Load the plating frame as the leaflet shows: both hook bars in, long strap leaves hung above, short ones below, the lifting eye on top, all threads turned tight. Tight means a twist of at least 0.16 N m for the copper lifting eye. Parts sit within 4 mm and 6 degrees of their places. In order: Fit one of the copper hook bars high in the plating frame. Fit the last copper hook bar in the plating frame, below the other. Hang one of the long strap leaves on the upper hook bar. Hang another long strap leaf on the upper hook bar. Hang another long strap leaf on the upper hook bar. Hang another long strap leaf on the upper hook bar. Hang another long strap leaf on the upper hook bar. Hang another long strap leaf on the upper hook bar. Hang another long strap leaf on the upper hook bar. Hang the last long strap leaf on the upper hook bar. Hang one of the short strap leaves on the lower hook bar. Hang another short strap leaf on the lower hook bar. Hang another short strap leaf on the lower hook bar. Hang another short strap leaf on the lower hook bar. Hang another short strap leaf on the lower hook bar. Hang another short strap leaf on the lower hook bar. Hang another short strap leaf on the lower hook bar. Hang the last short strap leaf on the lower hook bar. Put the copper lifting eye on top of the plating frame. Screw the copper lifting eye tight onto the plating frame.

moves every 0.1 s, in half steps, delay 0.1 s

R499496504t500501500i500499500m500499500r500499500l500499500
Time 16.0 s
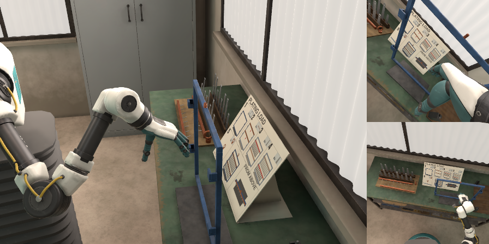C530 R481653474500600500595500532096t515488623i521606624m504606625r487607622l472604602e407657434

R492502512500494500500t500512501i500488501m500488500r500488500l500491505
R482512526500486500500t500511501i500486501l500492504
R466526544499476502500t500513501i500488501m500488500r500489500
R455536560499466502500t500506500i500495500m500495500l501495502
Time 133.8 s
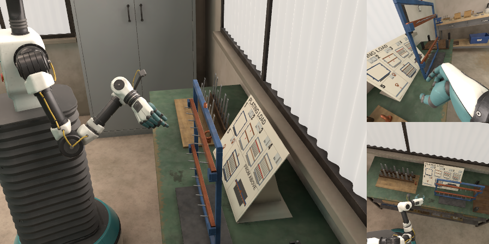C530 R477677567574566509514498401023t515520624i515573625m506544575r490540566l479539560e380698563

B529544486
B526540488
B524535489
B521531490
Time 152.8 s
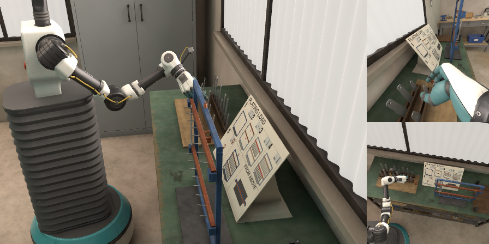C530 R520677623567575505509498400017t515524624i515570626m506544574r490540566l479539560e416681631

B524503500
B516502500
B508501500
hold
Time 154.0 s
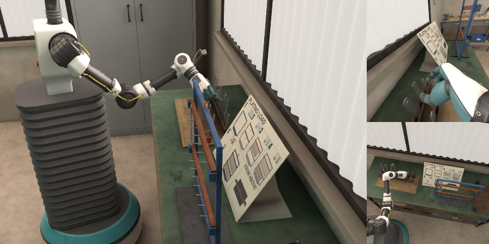C530 R534683626567575505509498400021t515521624i515572625m506544574r490540566l479539560e427681634

R537542503
R522524504
R510508503
hold
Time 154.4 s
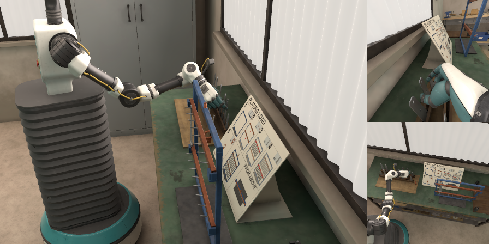C530 R542693626567575505509498400022t515521624i515573625m506544574r490540566l479539560e431678633

hold
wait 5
R499498502
R499498502500498500500
hold
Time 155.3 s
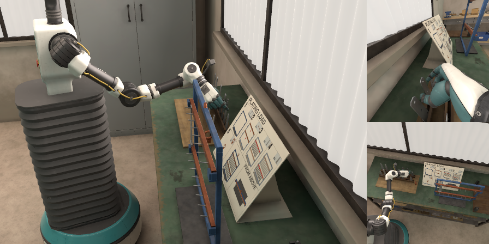C530 R542693626567574505509498400022t515521624i515573625m506544574r490540566l479539560e432678633

R499496502
hold
hold
hold
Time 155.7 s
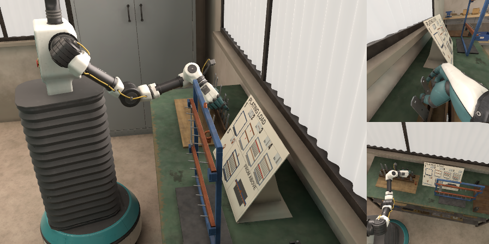C530 R543694627566574505510498401022t515521624i515573625m506544574r490540566l479539560e432678633

hold
Rt500507500i500495500
Rt500512500i500489500
Rt500508500
Rt500505500i500496500
Rt500500499
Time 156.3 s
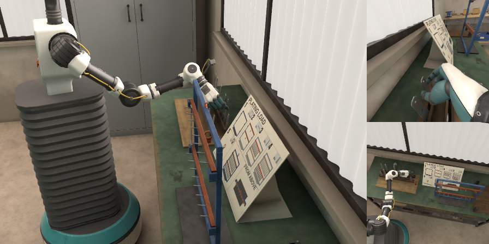C530 R543694627567574505510498401009t515529625i515565625m507544574r490540566l479539560e432678633

Rt500505499i500496499m500500498r500500499l500500499
Rm500500497r500500497l501500497
Ri500495499m500500497
Rt500505499i501495499m500500497r500500497l501500497
Ri501494499m500500497r500500497
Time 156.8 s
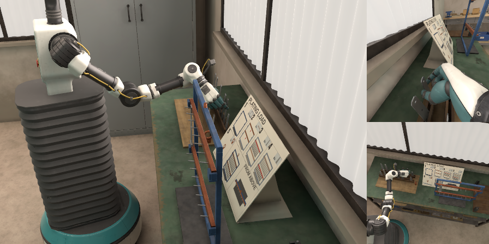C530 R543694627567574505510498401008t515530624i515564625m507544572r491540563l479539557e432678633

Rm500500497l500501498
Rm500500497r499501498
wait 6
R489496501
R482492499
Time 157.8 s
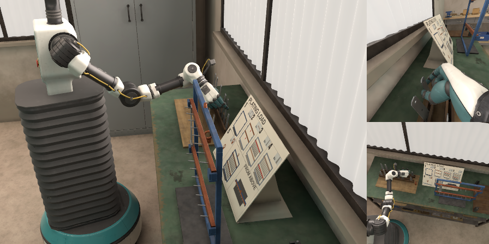C530 R543694627567574505510498401008t515530624i515563625m507544567r490541560l479540555e432678633

R481476501
R487452500
R491422502
R487398500
